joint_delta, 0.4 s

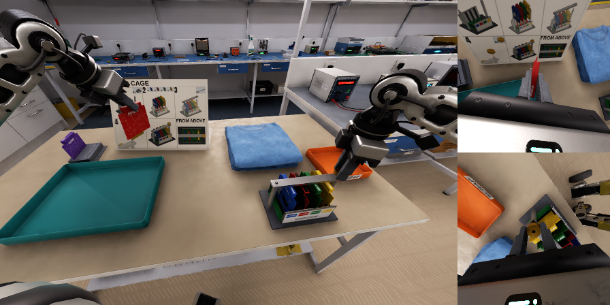R joints 84 41 -74 96 -93 102 150, 467 -189 145, 0 0 -100, -99 11 0, 27. L joints 41 74 -9 110 -106 92 21, 463 419 255, 58 0 -81, -1 -100 -1, 11. Torso joints 359. Base. Head 16 40. Camera 122 23 442, 74 20 -64, 27 -96 0

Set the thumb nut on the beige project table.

R506502491501505494005473 L496502502501501497500489 T501 B500500500 E500500
